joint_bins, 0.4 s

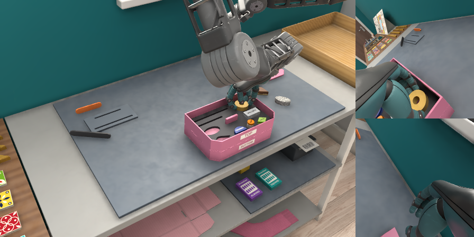R joints -10 41 -51 124 -4 -52 35, 280 -82 887, 0 0 -100, 85 53 0, 25, tips 15 26 124, 23 66 125, 6 67 125, -10 40 66. L joints -40 2 -61 95 -61 -102 137, 13 17 836, 0 0 -100, -33 -94 0, 38, tips 14 -21 124, 24 -74 125, 6 -73 125, -10 -43 56. Torso joints 533. Base. Camera -688 683 1560, 66 -40 -64, -52 -86 0

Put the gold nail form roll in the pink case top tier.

128 128 128 128 128 128 128 68 128 128 128 128 128 128 128 128 128 128 128 128 128 128 128 128 128 128 128 126 128 134 128 128 123 128 128 123 128 128 128 128 128 128 128 128
